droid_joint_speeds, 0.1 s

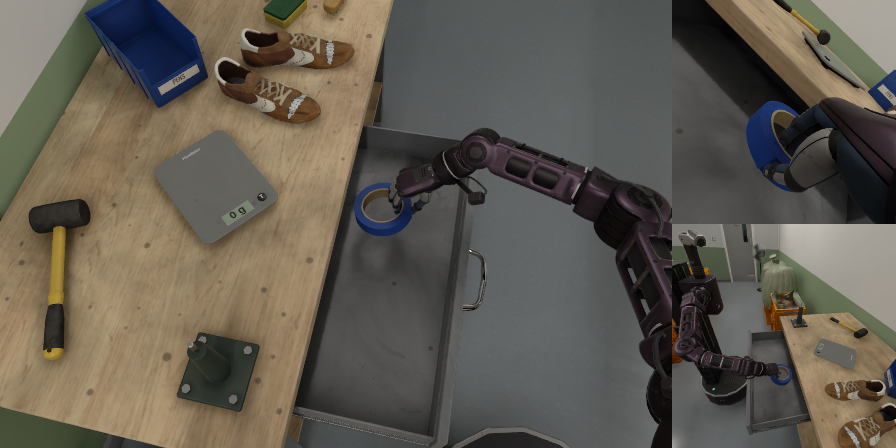R joints 23 70 -22 71 108 -53 -46, 494 -453 109, 12 15 -98, 91 38 17, 13, tips 14 24 104, 17 51 105, 3 47 106, -10 49 102, -23 44 91. Torso joints 627. Camera 408 64 1027, 20 -42 -88, -94 -35 -4

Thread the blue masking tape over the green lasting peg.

[0.16, 0.21, 0.09, 0.60, 0.02, -0.34, 0.31, 1.00, 0.000, 0.000, 0.000, 0.000, 0.000, 0.000, 0.000, 0.000, 0.000, 0.000, 0.000, 0.000, 0.000, 0.000, 0.000, -0.001]
